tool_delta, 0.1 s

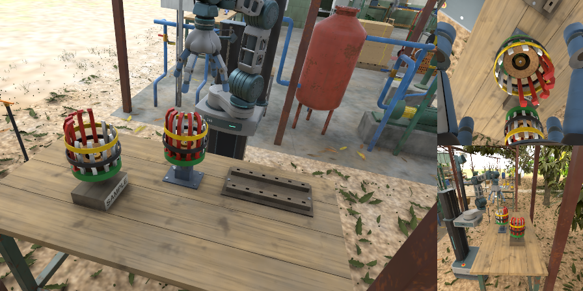R -25 324 856, 0 100 0, -46 0 -89, 160, tips 0 -94 157, 93 0 158, 0 93 158, -93 0 158. Base. Camera 714, 6 56 83, 99 -10 0

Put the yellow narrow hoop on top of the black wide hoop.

R503489490500500500500t500500500i500500500m500500500r501500500 B500500500
